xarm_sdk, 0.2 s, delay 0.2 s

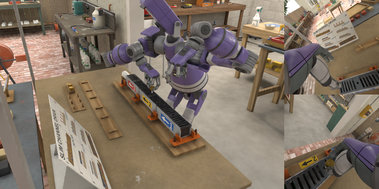R 379 94 163, 0 0 -100, -16 99 0, 20, tips 15 29 124, 24 64 126, 6 63 125, -10 42 56. L 479 323 317, 0 0 -100, -99 17 0, 71, tips 15 -4 125, 24 -90 125, 6 -90 126, -10 -40 66. Base. Camera 1237 850 728, -63 -62 -47, -70 72 0
right.set_servo_cartesian([379.0, 93.8, 162.7, -179.9, -0.1, -170.8])
right.set_gripper_position(173)
right.move_thumb(14.9, 28.9, 124.2)
right.move_index(23.8, 63.6, 125.7)
right.move_middle(6.0, 63.2, 124.8)
right.move_ring(-9.8, 42.4, 55.9)
left.set_servo_cartesian([478.7, 322.6, 317.4, 179.9, 0.0, -99.8])
left.set_gripper_position(632)
left.move_thumb(15.3, -3.6, 124.7)
left.move_index(24.2, -90.0, 125.4)
left.move_middle(6.4, -90.0, 125.5)
left.move_ring(-9.8, -40.2, 66.0)
base.move(0.0, 0.0, 0.0)

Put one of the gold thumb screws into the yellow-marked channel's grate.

right.set_servo_cartesian([378.5, 95.1, 157.8, -179.9, -0.1, -170.3])
right.set_gripper_position(40)
right.move_thumb(16.8, 45.5, 119.2)
right.move_index(22.9, 53.7, 122.6)
right.move_middle(5.8, 56.6, 122.1)
right.move_ring(-9.8, 42.4, 55.8)
left.set_servo_cartesian([478.7, 321.9, 317.6, 179.9, 0.0, -99.8])
left.set_gripper_position(634)
left.move_thumb(15.4, -3.0, 124.7)
left.move_index(24.2, -90.2, 125.3)
left.move_middle(6.4, -90.1, 125.5)
left.move_ring(-9.9, -40.2, 66.1)
base.move(-0.2, -0.2, 0.0)
